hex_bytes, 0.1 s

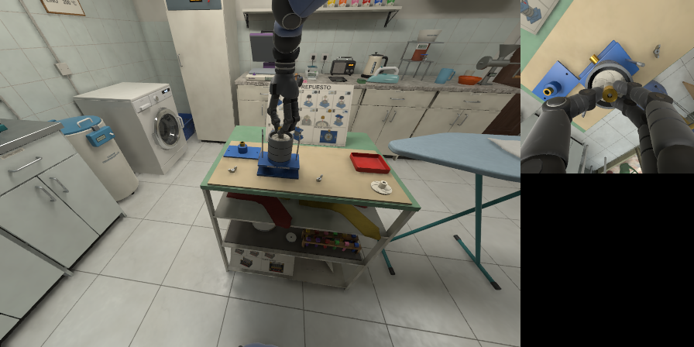R 74 270 601, 0 100 -1, 57 -1 -82, 12, tips 0 -17 176, 15 19 178, -15 17 178. Base. Camera 465, 0 63 78, 100 0 0

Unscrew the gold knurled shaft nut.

7FE7F88017FE8015B8FF1800800800800800800800800800800800800
